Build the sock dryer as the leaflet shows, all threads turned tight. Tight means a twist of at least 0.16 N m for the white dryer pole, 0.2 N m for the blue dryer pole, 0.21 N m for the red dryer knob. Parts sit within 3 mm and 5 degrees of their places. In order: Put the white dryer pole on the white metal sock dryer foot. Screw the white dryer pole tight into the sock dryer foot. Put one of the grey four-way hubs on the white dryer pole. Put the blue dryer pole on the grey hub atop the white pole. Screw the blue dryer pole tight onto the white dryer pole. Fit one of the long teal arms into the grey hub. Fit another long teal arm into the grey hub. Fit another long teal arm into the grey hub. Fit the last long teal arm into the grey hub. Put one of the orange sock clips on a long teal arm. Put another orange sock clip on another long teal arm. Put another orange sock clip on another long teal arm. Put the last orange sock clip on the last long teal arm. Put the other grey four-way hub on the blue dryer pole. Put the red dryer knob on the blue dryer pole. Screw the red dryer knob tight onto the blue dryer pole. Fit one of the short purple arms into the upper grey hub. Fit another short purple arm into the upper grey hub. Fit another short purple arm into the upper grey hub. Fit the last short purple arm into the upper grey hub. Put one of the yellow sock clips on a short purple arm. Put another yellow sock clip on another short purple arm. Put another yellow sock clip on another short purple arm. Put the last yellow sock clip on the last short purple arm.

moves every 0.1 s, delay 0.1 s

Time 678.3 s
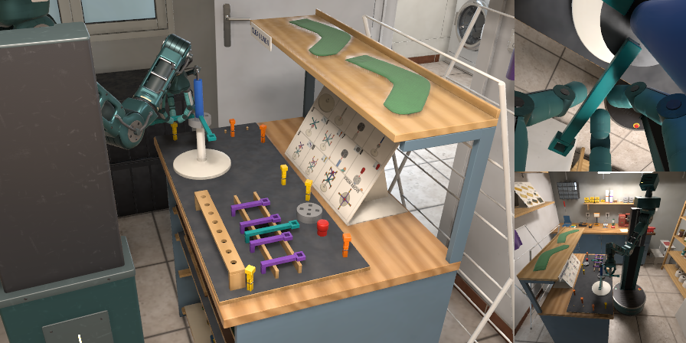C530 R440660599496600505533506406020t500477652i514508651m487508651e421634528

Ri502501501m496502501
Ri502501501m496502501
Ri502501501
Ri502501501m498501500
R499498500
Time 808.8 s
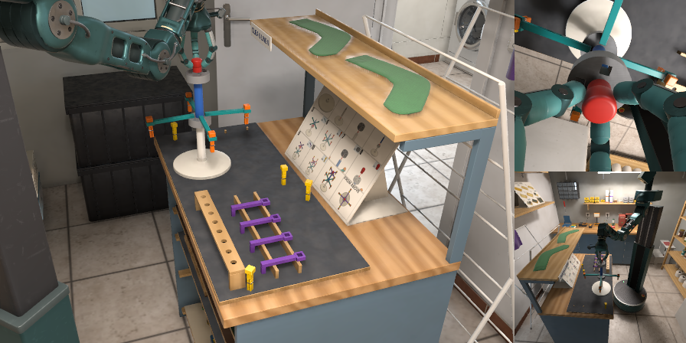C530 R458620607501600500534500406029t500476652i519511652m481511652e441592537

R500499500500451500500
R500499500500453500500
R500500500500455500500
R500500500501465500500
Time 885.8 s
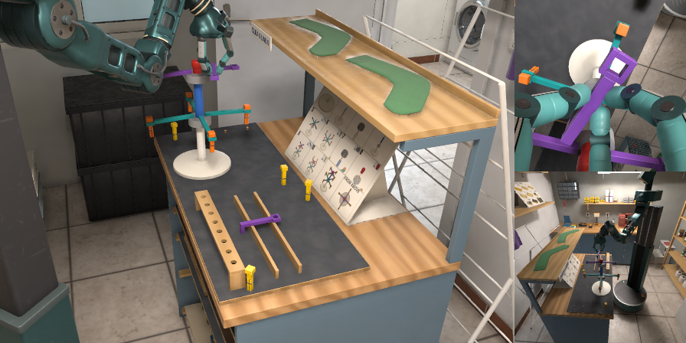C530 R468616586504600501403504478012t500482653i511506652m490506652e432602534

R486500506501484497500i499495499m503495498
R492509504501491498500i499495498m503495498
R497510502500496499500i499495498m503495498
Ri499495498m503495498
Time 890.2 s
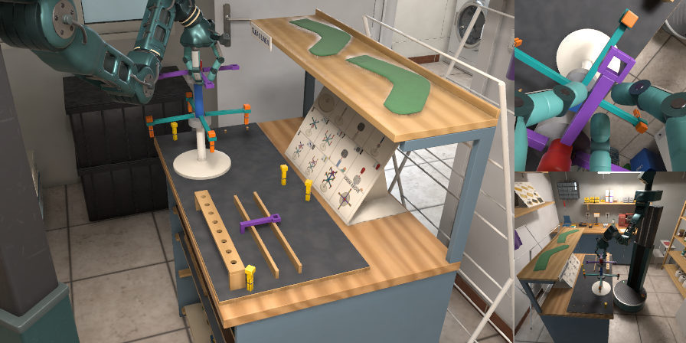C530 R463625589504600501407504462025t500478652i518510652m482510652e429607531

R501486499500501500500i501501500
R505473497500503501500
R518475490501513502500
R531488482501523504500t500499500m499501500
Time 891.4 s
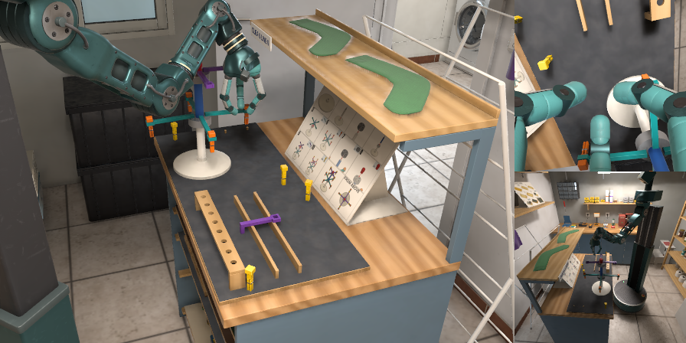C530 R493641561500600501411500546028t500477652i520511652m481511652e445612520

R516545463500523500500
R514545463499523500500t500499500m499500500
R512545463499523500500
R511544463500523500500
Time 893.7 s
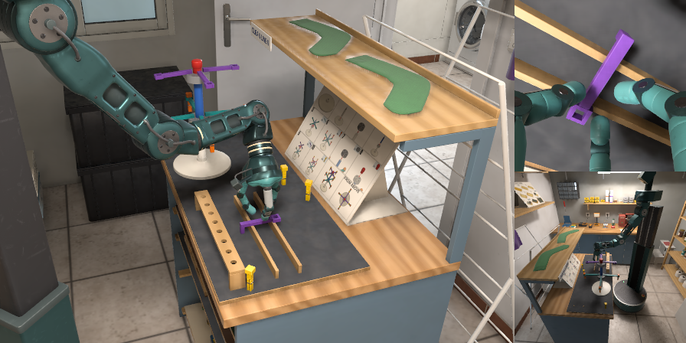C530 R504691525500600500468500595030t500477652i520512652m480512652e448624499

R500509500
R500506500
R500504499
hold
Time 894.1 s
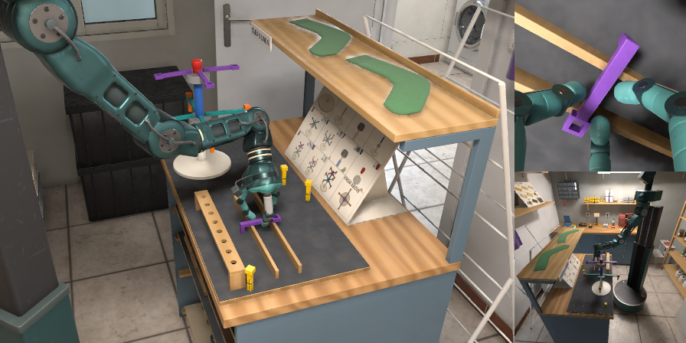C530 R504694525500600500467500594030t500477652i520512652m480512652e449623500

hold
Rt500502500i499499500m502499500
Rt500504500i497498500m504498500
hold
Rt500504500i497498500m504498500
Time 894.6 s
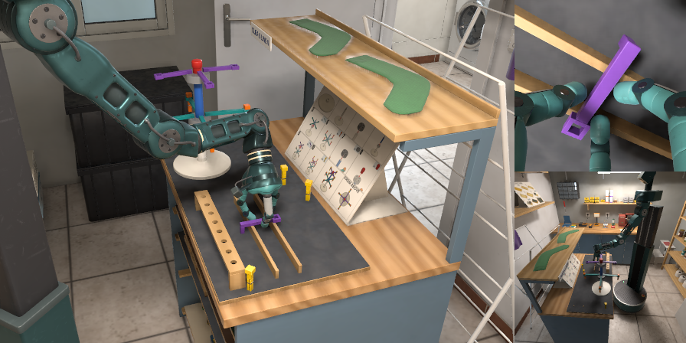C530 R504695525500600500467500594027t500478652i519511652m481511652e449623500

Rt500504500i497498500m504498500
Rt500504500i497498500m504498500
Rt500499500i496498500m504498500
Ri496498500m499500500
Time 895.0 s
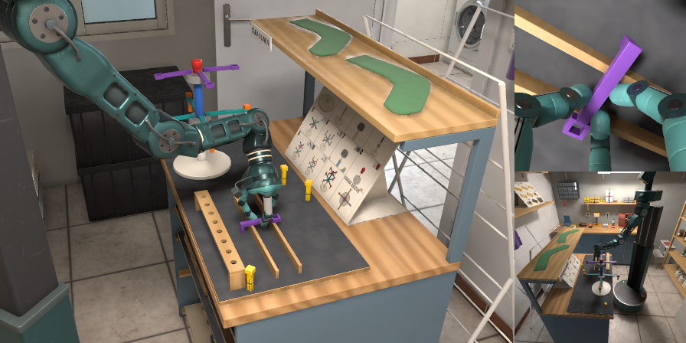C530 R504695525500600500467500594018t500482653i515509652m486508653e449623500

Ri496497500
Ri496497500
Ri499499500m501499500
Rt500504498i496498497m506496497
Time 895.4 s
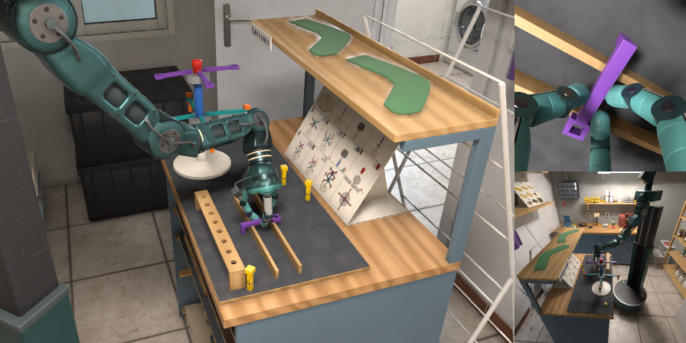C530 R504695525500600500467500594017t500480652i512507653m485509653e449623500

Rt500507497i494497496m508495496
Rt500506498i495497497
Rt500506498m503498499
hold
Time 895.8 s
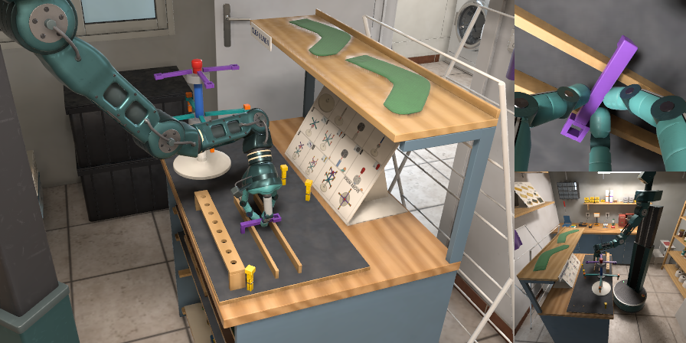C530 R504695525500600500467500594012t500481652i510506651m489506651e449623500

Rm502498500
R500498500i497497498m502498499
R500486500i497497498m502498499
R499473502i497497499m502498499
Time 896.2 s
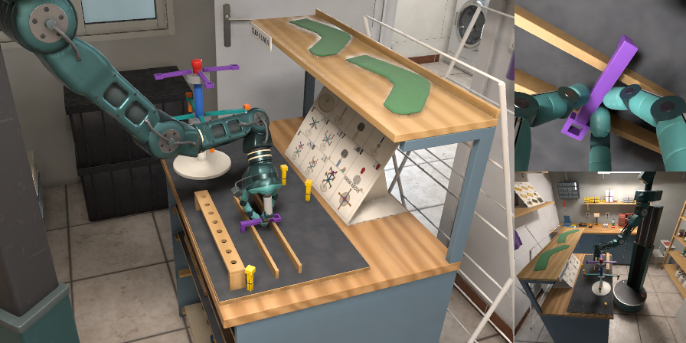C530 R504692525500600500467500594012t500481652i510506651m489506651e448624499

R498462509500495500500i498496499m502498499
R495457518500489501500i498496498m501498499
R492456529500484501500i498496498m501497499
R491457537500480500500i498496498m501497499
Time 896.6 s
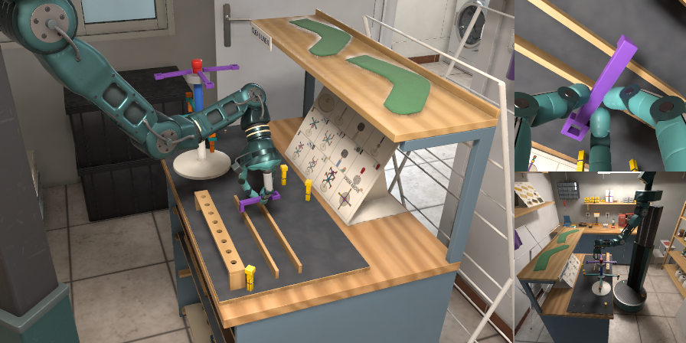C530 R503678530500600501457499590012t500481652i510506651m489506651e447624500

R490459539500478500500i498496498m501497498
R488459539500477500500i498496498m501497498
R487459539500477500500i498495498m501497499
R486459538500477500500i499495499m501497500
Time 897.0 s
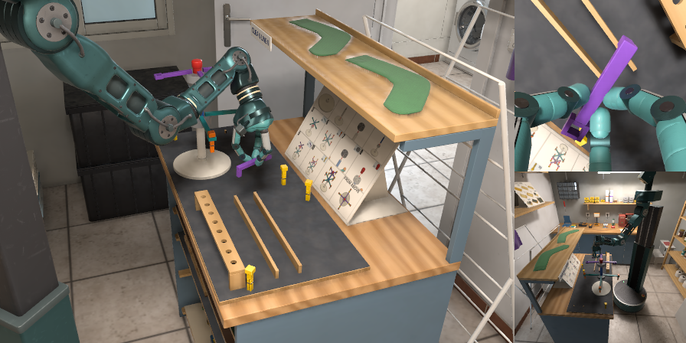C530 R497658549500600500428500569012t500481652i510506651m489506651e445619511

R485459537500478500500i499495499m500497500
R484459536500478500500i499495498m501497499
R483458536500478501500i498495498m500497499
R483458535500479501500i499495498m500497499
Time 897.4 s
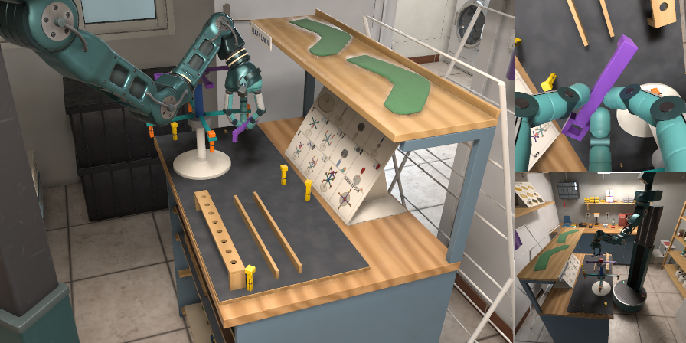C530 R491642562500600500411500546012t500481652i510506651m489506651e444614518

R481458534500479500500i499495498m500497499
R479458534500479500500i499495498m500497499
R476459533500479500500t500507497i499495498m500497499
R473462533501479500500i499496499m500496500
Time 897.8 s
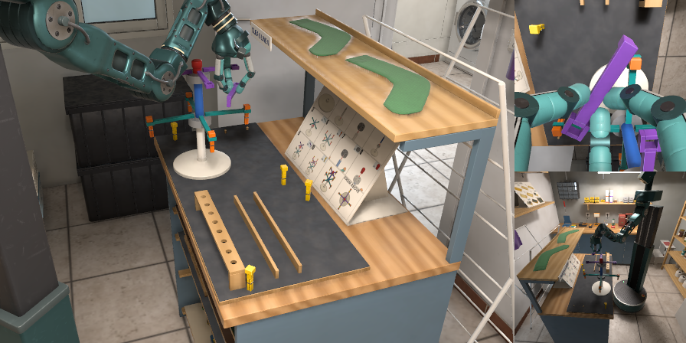C530 R481622578500600499401500512012t500481652i510506651m489507651e440601532

R470466533501479500500t500506497i499496499m500496500
R469469533500479500500i499496499m500496499
R470474530500480499500i498495499m500496499
R473478526501483497500i498495499m500496499
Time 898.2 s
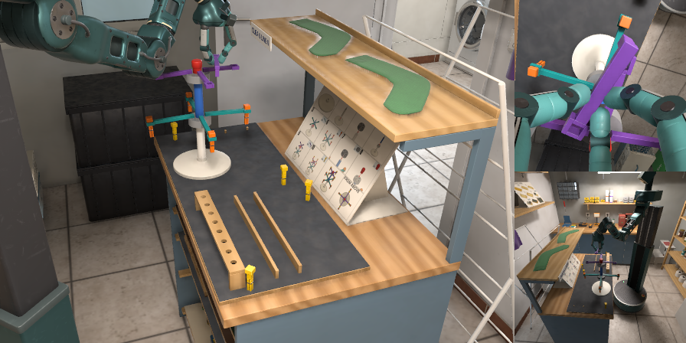C530 R468609592501600499402501482012t500482652i511506651m489506651e434592540

R478483521502487495500i498495498m500496499
R483486517502490494500i499495498m500496499
R490492509501494496500i499496498m500496499
Ri499496499m500496500
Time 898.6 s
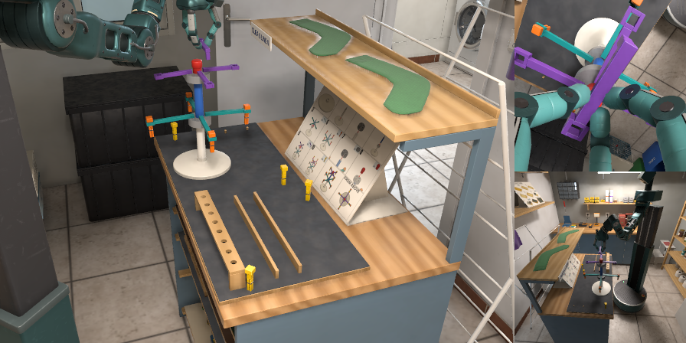C530 R461603599508600502406508467012t500481652i510506651m489506651e428589543

R501500500i499496499m500496500
Ri499496499m500496500
Ri498495498m500496499
Ri498495499m500496499 B500500506
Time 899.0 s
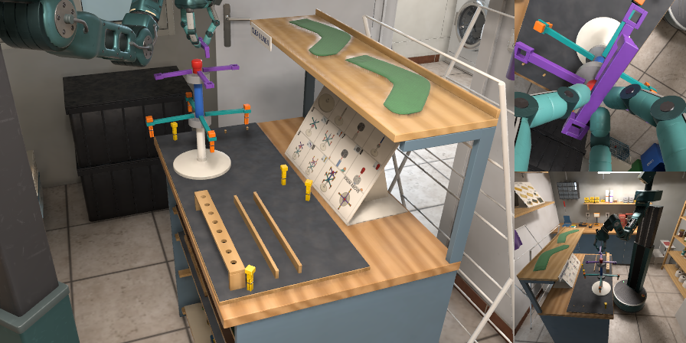C530 R461603599508600502406508466012t500482652i511506652m489506652e428589543

Ri498495499m500496499 B500500516
Ri499496499m500496499 B500500529
R498500501i498495498m500496499 B500500540
Ri498495498m500496499 B500500550
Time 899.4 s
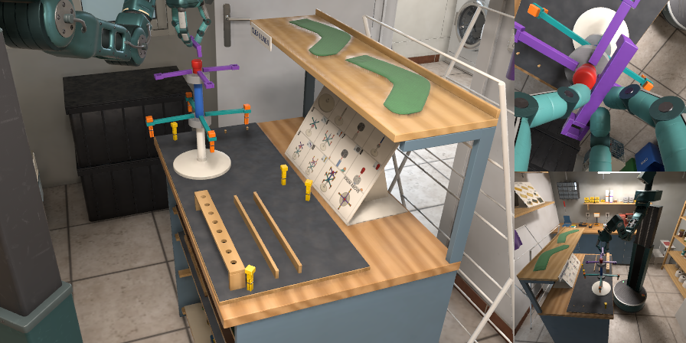C530 R450603603507600503409508460012t500481652i510506652m489506652e421589545

Ri498495498m500496499 B500500558
R499500500i499496498m500496499 B500500565
Ri499496498m500496499 B500500572
R499500499i499496498m500496499 B500500577
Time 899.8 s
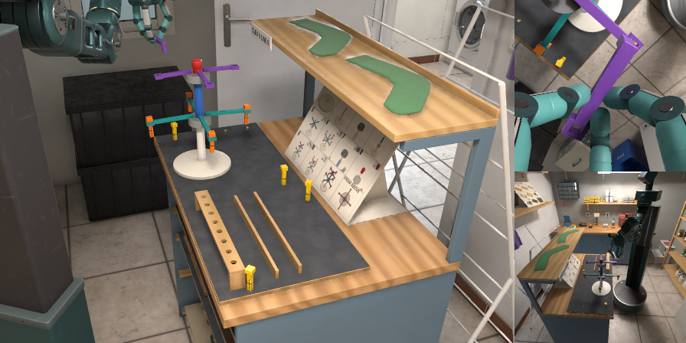C530 R420603610507600504418508443012t500481652i510506651m489506652e403589547

Ri498495498m500496499 B500500580
Ri498495499m500496499 B500500581
R499499500i498496499m500496499 B500500580
Ri498496498m500496499 B500500578
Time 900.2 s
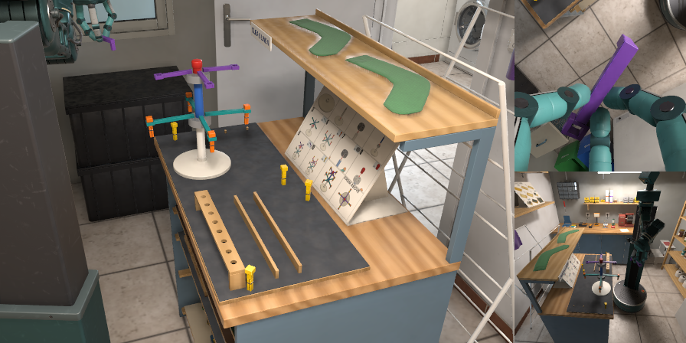C530 R381603609506600505434508426012t500481652i510506652m489506651e380589544

Ri498495498m500496499 B500500574
Ri498496498m500496499 B500500568
R501500500i499496498m500496499 B500500560
Ri499496498m500496499 B500500552
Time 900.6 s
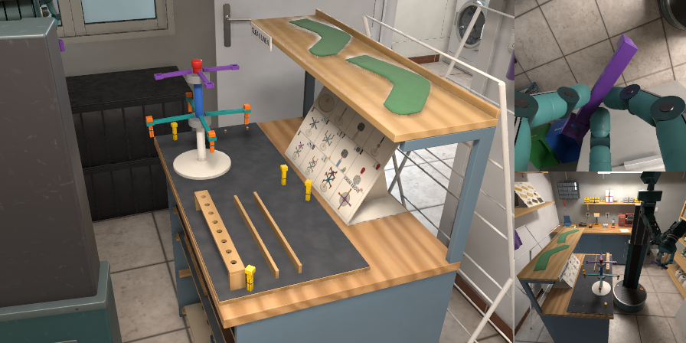C530 R349603602505600507450508414012t500481652i510506651m489506651e360589538

R502500500i498496498m500496499 B500500542
Ri498496499m500496500 B500500532
Ri498496499m500496499 B500500520
R502500501i498496499m500496499 B501500509
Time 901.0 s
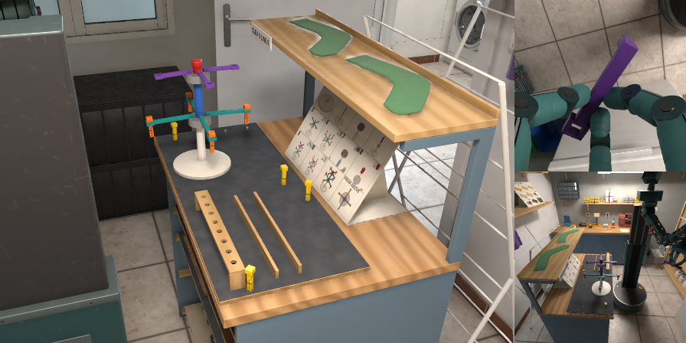C530 R335603596504600507459508409012t500482652i510506651m489507652e353589534

Ri498496498m500496499 B508500502
Ri498495498m500496499 B523500499
Ri498495498m500496499 B538500499
Ri499496498m500496499 B547500499
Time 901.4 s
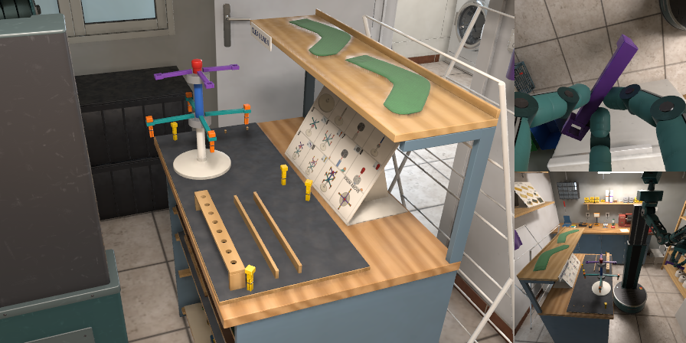C530 R332602602504600508459509409012t500481652i510506651m489506651e349589541

Ri499496498m500496499 B547500499
Ri499496498m500496499 B539500500
Ri498496499m500496499 B523500500
Ri498496499m500496499 B507500497
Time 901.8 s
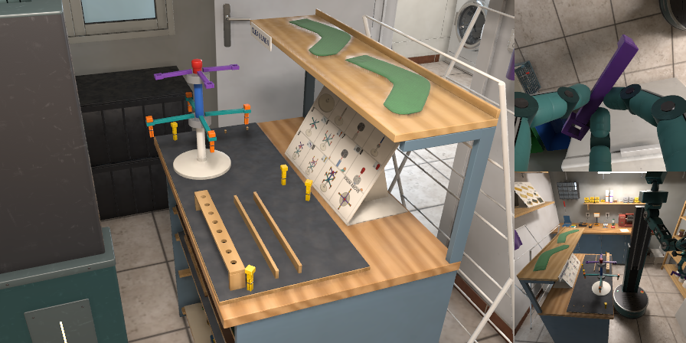C530 R325605622504600506459507409012t500482652i510506651m489506651e344589555

Ri498496499m500496499 B499500490
Ri498496498m500496499 B497500478
R503497497501500500500i498496498m500496499 B499500466
Ri498496498m500496499 B500500455
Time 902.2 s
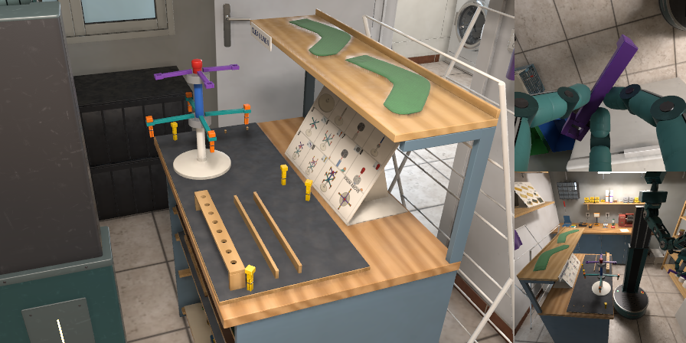C530 R335602620504600508454509412012t500482652i510506651m489506651e349589559

R500505509i499496499m500496500 B501500446
Ri499496499m500496500 B501500438
Ri499496499m500496500 B500500431
R503497495i498496499m500496499 B500500425
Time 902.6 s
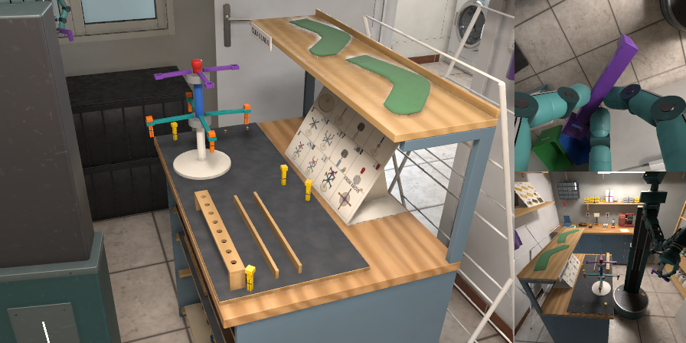C530 R362604632506600506439508421012t500482652i511506651m489506652e365590566

Ri498495499m500496499 B500500422
Ri498495498m500496499 B500500420
Ri498495498m500496499 B500500420
Ri498496498m500496499 B500500421
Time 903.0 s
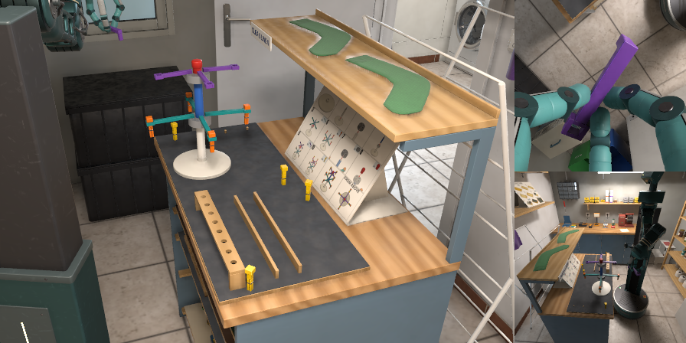C530 R400603634507600505422508437012t500481652i510506652m489506652e388590570

Ri499496498m500496499 B500500424
Ri499496498m500496499 B500500428
Ri498496498m500496499 B500500435
Ri498496499m500496499 B500500443
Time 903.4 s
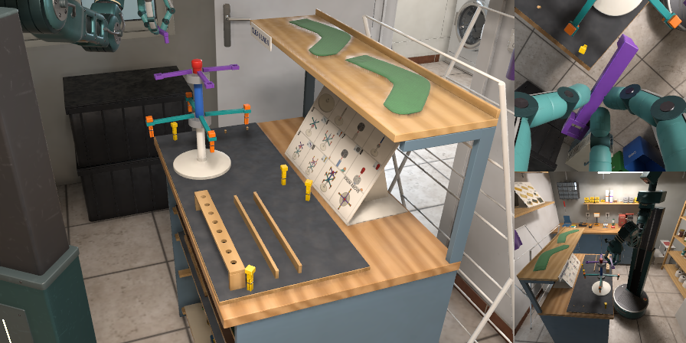C530 R435603628508600503411508455012t500481652i510506651m489506652e408590568

R498500501i498496499m500496499 B500500453
Ri498496499m500496499 B500500463
R498500501i498496498m500496499 B500500474
Ri498496498m500496499 B500500485
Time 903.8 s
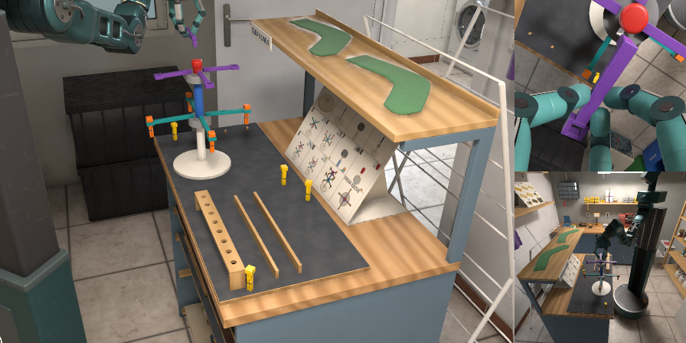C530 R451603623508600502407508465012t500481652i510506652m489506651e418590566

R498499500i498496498m500496499
Ri498496498m500496499
Ri498496498m500496499
Ri498496498m500496499
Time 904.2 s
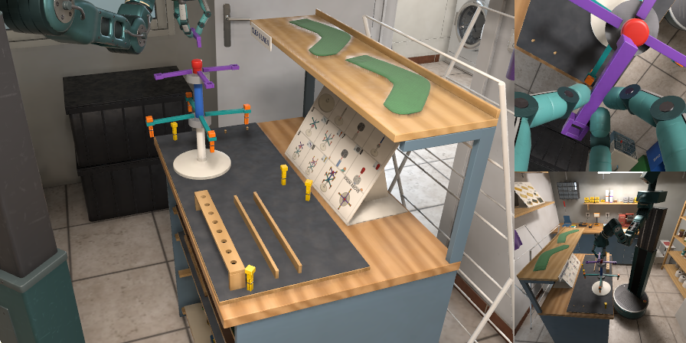C530 R453603622508600502406508467012t500481652i510506651m489506651e420589566

Ri499496498m500496499
Ri499496499m500496499
Ri498496499m500496499
Ri498496499m500496499
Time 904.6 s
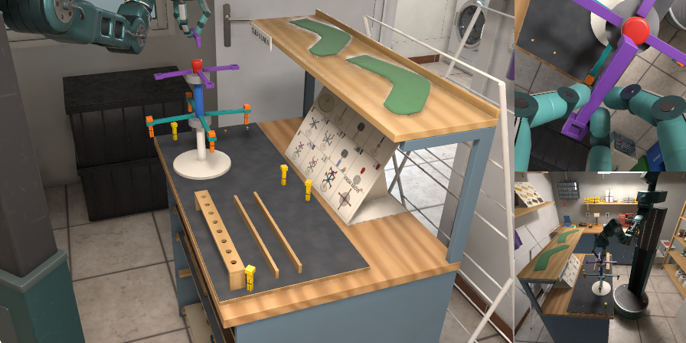C530 R453603622508600502406508467012t500482652i510506651m489506651e420589566

Ri498495498m500496499
Ri498496498m500496499
R499501501i498496498m500496499
R495508505500498502500i499496498m500496499
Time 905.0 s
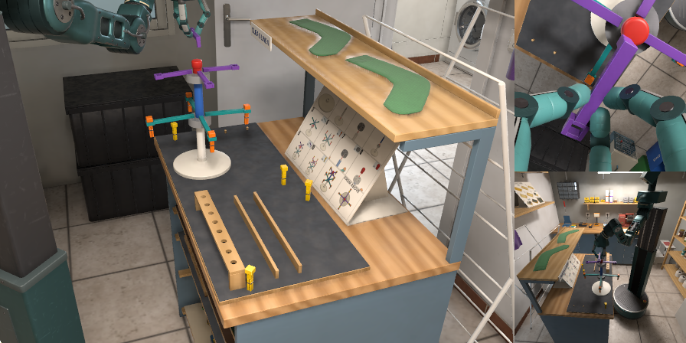C530 R453603622508600502406508467012t500481652i510506651m489506651e420589566

R489516509500496503500i498496498m500496499
R490523507500497501500i498496499m500496500
R494526502500500498500i498496499m500496500
R498525499i498496499m500496499
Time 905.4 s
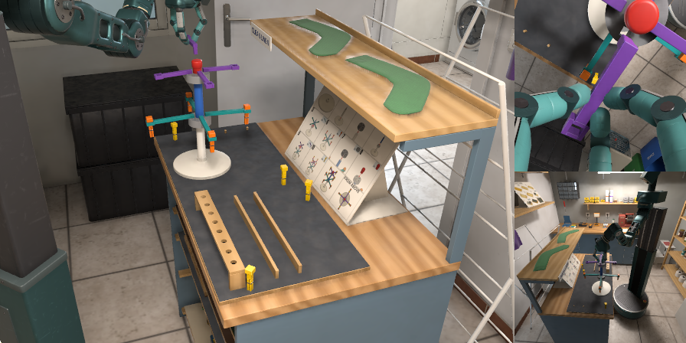C530 R449612625507600502407507464012t500482652i510506652m489507652e418594564

R500522498500501498500i498496498m500496499
R501514498i498496498m500496499
Ri498496498m500496499
Ri498496498m500496499
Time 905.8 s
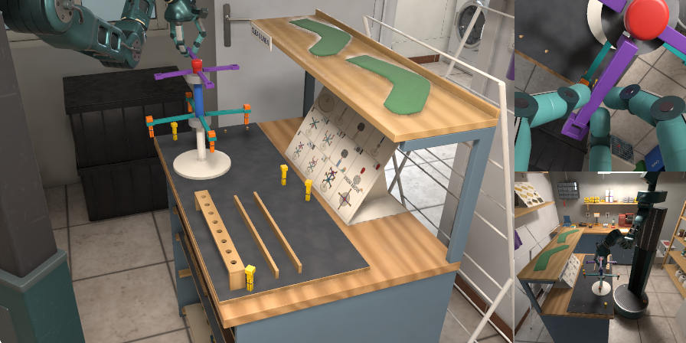C530 R449618624509600502407509465012t500481652i510506651m489506651e417598562

Ri498496498m500496499
Ri499496498m500496499
R500502499500500503500i499496499m500496499
R501504499499500506500i498496499m500496499
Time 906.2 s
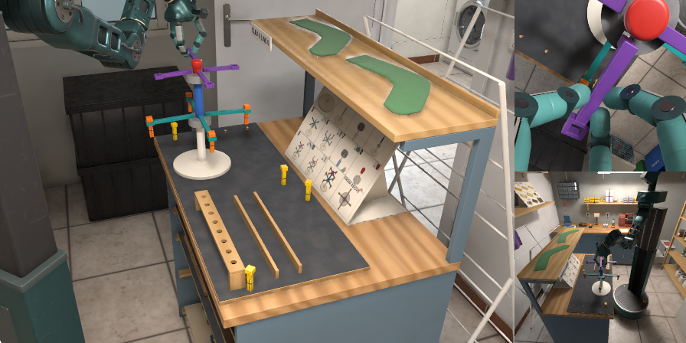C530 R449618624507600502407507464012t500482652i510506651m489506651e417598562

R502504499499500505500i498496499m500496499
R501504500i498495498m500496499
R500504500i498496498m500496499
R499504500i498496498m500496499
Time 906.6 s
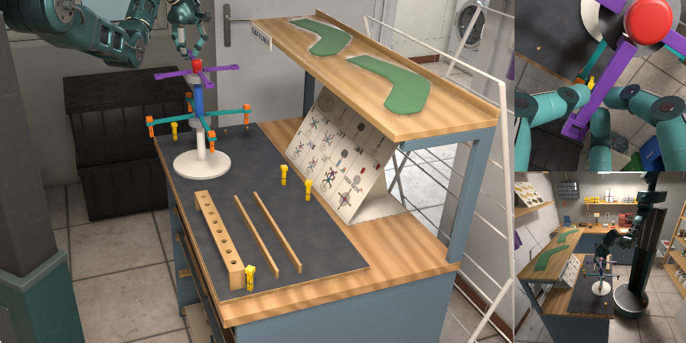C530 R450620624503600501407503464012t500481652i510506651m489506651e419597562

R499504500i499496498m500496499
R499505500i499496498m500496499
R500503500i499496499m500496499
Ri499496499m500496499
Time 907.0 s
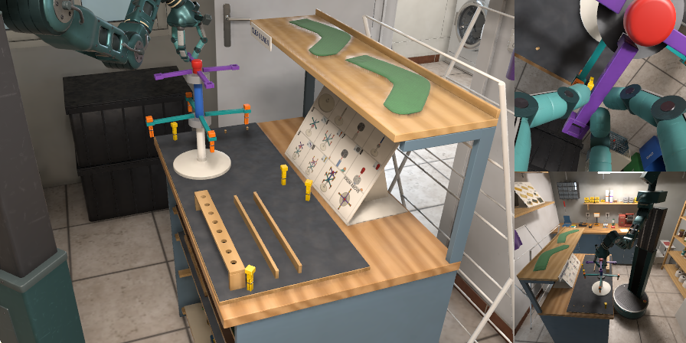C530 R449622624503600501407503464012t500482652i510506651m489506651e418598562

Ri498496499m500496499
Ri498496499m500496499
Ri498496499m500496499
Ri498496498m500496499
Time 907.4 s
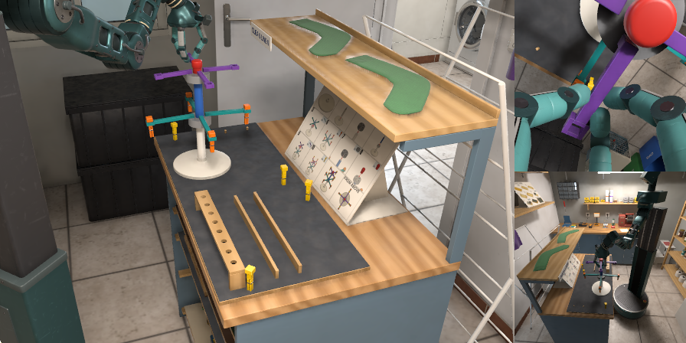C530 R449622624503600501407503464012t500482652i510506651m489506651e418598562

Ri498496498m500496499
Ri498496498m500496499
R500500500i499496499m500496499
Ri499496499m500496499
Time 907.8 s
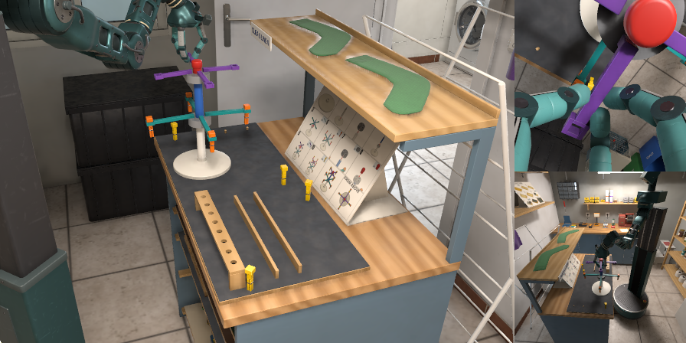C530 R449622624503600501407503464012t500482652i510506651m489506651e418598562

Ri499496499m500496499
Ri498496498m500496499
Ri498496498m500496499
Ri498496498m500496499
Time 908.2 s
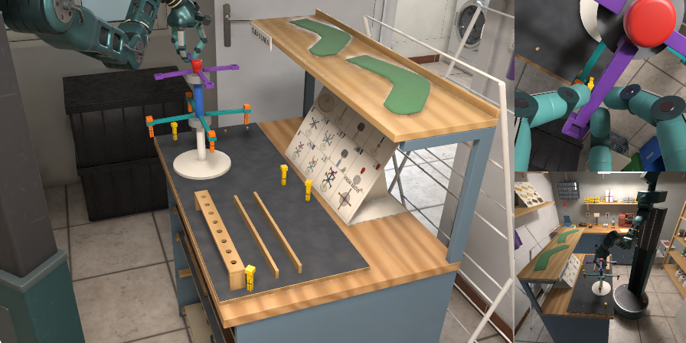C530 R449622624503600501407503464012t500482652i510506651m489506651e418598562

Ri499496499m500496499
Ri499496499m500496499
Ri499496499m500496499
Ri498496499m500496500
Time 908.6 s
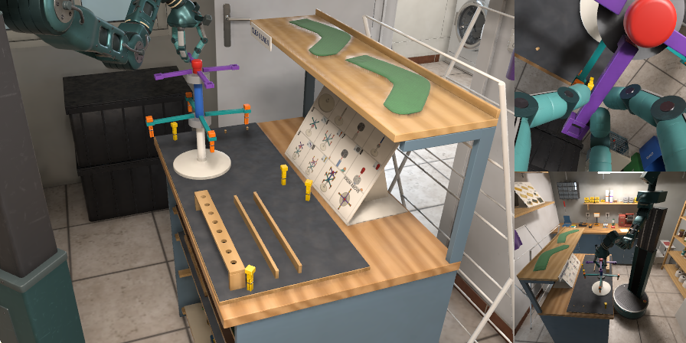C530 R449622624503600501407503464012t500482652i510506651m489506651e418598562

Ri498496499m500496500
Ri498496498m500496499
Ri498496498m500496499
Ri498496498m500496499
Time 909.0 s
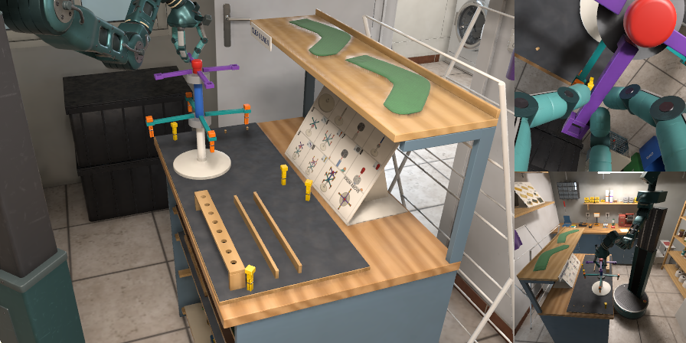C530 R449622624503600501407503464012t500482652i510506651m489506652e418598562

Ri499496499m500496499
R500501500501500500500i499496499m500496499
R500502499i499496499m500496499
R500503499502500501500i498496498m500496499
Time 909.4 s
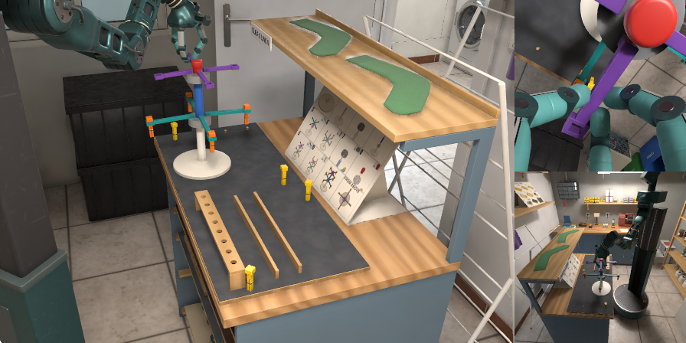C530 R449622624503600502407503464012t500482652i510506651m489506652e418599561

R501503499502500501500i498496498m500496499
R501503499i498496498m500496499
R500504500i499496499m500496499
R500504500i499496499m500496499
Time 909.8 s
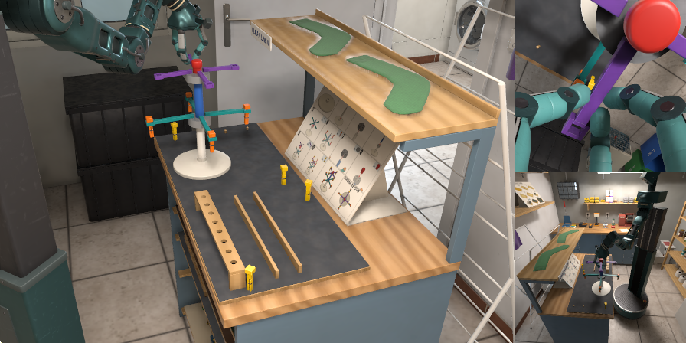C530 R450623624502600504407503464012t500482652i510506651m489506651e419600560

R500503500i499496499m500496499
R500502500i498496498m500496499
R500503500t500505498i498496498m500497499
Rt500502499i499498499m500499499
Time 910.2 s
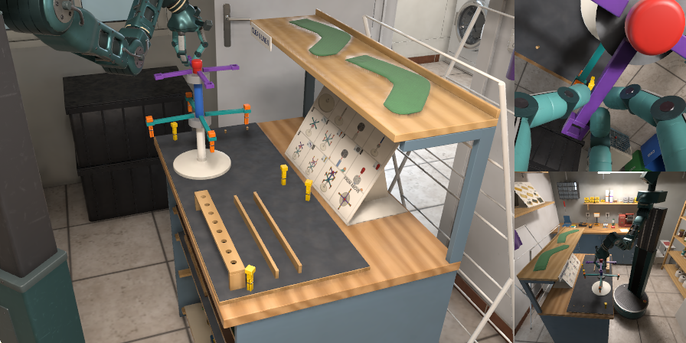C530 R450625624502600504407503464012t500481652i510506651m489506651e419601560

Rt500499500i501500500m499500500
Rt500499500i501501500
Rt500499500i502501500m498501500
R500500500t500498499i503502500m497502500
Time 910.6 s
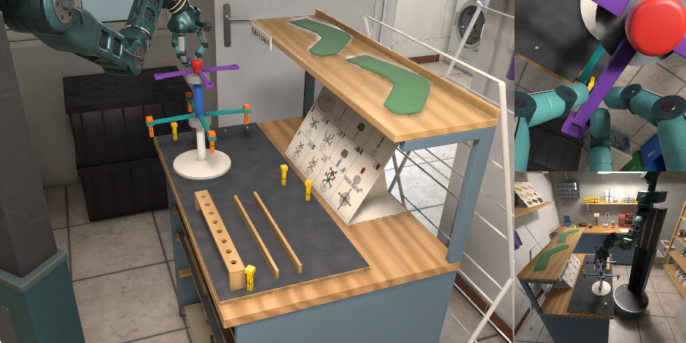C530 R449625624502600504407503464014t500480652i511506651m488507651e419601560

hold
Rt500499500
Ri504502501m497502501
Rt500501501i504502501m497502501
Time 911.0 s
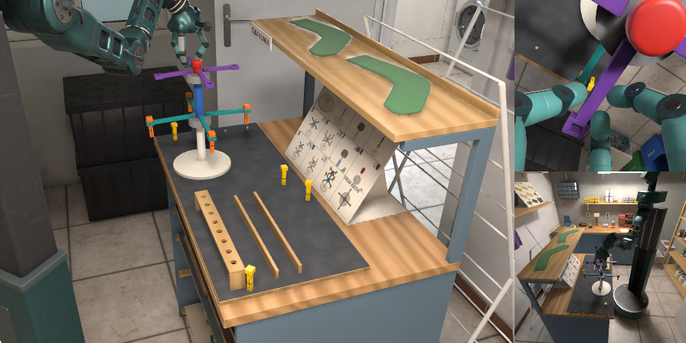C530 R449625624502600504407503464020t500478652i514508651m485508651e419601560

Ri504502501m497502501
hold
hold
R500486500
R503472499499500500500t500498500i502501500m498501500
